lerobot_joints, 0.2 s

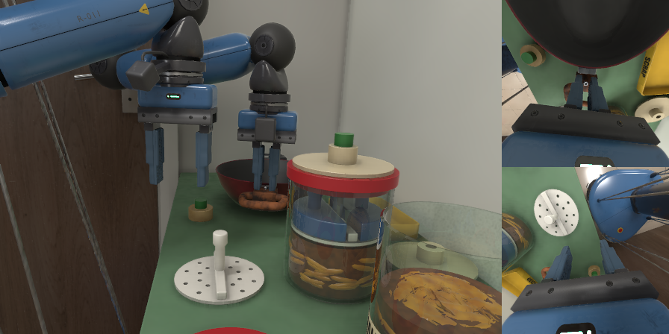R joints -19 -22 133 0 -111 -51, 278 -147 122, 0 0 -100, -94 34 0, 54. L joints -38 15 87 0 -102 -77, 432 -57 81, -1 0 -100, 91 -41 0, 15. Torso joints 723. Base. Camera 239 -651 252, 26 94 -23, 96 -26 3
{"right_j1.pos": -19.0, "right_j2.pos": -21.7, "right_j3.pos": 132.7, "right_j4.pos": 0.1, "right_j5.pos": -111.2, "right_j6.pos": -51.1, "right_grip.pos": 57, "left_j1.pos": -37.7, "left_j2.pos": 14.7, "left_j3.pos": 87.3, "left_j4.pos": 0.3, "left_j5.pos": -102.2, "left_j6.pos": -76.5, "left_grip.pos": 16, "t1.pos": 722.7, "forward.pos": 0.0, "left.pos": 0.0, "turn_left.pos": 0.0}

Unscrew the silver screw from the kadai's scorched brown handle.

{"right_j1.pos": -19.0, "right_j2.pos": -21.7, "right_j3.pos": 132.7, "right_j4.pos": 0.1, "right_j5.pos": -111.2, "right_j6.pos": -51.1, "right_grip.pos": 57, "left_j1.pos": -37.8, "left_j2.pos": 14.7, "left_j3.pos": 87.1, "left_j4.pos": 0.1, "left_j5.pos": -102.2, "left_j6.pos": -102.5, "left_grip.pos": 16, "t1.pos": 722.7, "forward.pos": 0.2, "left.pos": 0.0, "turn_left.pos": 0.0}
